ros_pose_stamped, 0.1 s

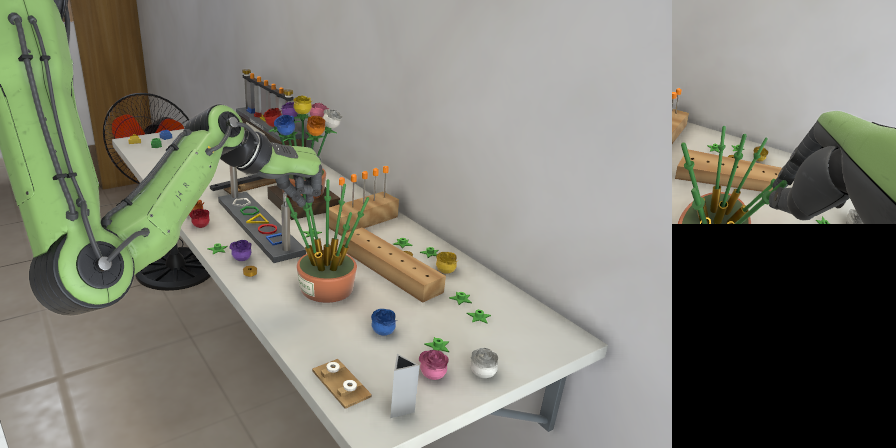R 443 -274 1074, 36 9 -93, 84 -47 28, 0, tips 16 40 125, 17 54 126, 7 45 63, -10 43 56. Base. Camera -199 -951 1492, 65 61 -45, 69 -72 2
pose: {position: {x: 0.4425, y: -0.2739, z: 1.0740}, orientation: {x: 0.838, y: 0.512, z: 0.177, w: 0.057}}
gripper: {position: 0.0000}
thumb: {thumb_x: 0.0157, thumb_y: 0.0397, thumb_z: 0.1246}
index: {index_x: 0.0174, index_y: 0.0540, index_z: 0.1264}
middle: {middle_x: 0.0066, middle_y: 0.0446, middle_z: 0.0625}
ring: {ring_x: -0.0102, ring_y: 0.0429, ring_z: 0.0557}
base: {forward: 0.0000, left: 0.0000, turn_left: 0.000}

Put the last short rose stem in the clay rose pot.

pose: {position: {x: 0.4438, y: -0.2741, z: 1.0729}, orientation: {x: 0.829, y: 0.524, z: 0.182, w: 0.066}}
gripper: {position: 0.0004}
thumb: {thumb_x: 0.0182, thumb_y: 0.0527, thumb_z: 0.1199}
index: {index_x: 0.0190, index_y: 0.0397, index_z: 0.1212}
middle: {middle_x: 0.0066, middle_y: 0.0446, middle_z: 0.0624}
base: {forward: 0.0001, left: 0.0000, turn_left: 0.000}
